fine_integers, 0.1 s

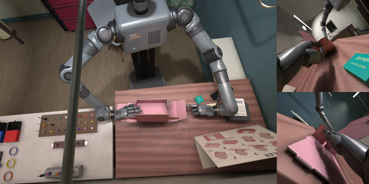R 441 -200 792, 14 58 -80, 5 81 59, 27, tips 58 103 74, 33 142 98, 6 152 102, -22 145 96. L 526 205 835, -15 -61 -78, 18 76 -63, 0, tips 35 -77 94, 31 -119 116, 6 -40 65, -13 -37 59. Base. Camera 692 -100 1858, -35 -2 -94, 21 97 -10
44122,-19992,79210,1369,28756,9355,2720,5777,10323,7376,3318,14159,9754,560,15226,10192,-2192,14459,9626,52611,20468,83463,-3411,-28641,10114,0,3530,-7716,9409,3054,-11935,11616,560,-3992,6484,-1301,-3749,5929,0,0,0

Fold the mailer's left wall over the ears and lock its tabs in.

43809,-20204,77114,1610,29418,8493,2668,5798,10298,7390,3270,13972,9971,560,15280,10125,-1890,11940,11741,52185,18023,84878,-3527,-28125,11046,0,3544,-7742,9372,3058,-11675,11764,560,-3994,6475,-1280,-3725,5891,-3,0,0
